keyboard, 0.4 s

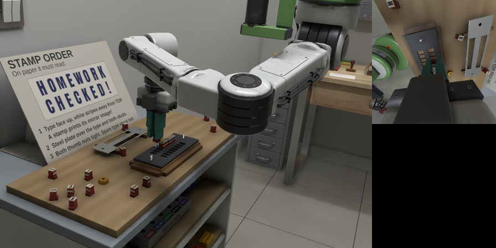R -55 392 951, -1 100 0, -87 0 49, 13. Base. Camera 487, 2 35 93, 100 -7 0

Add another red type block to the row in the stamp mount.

> d6 f1 w2 q1 x13
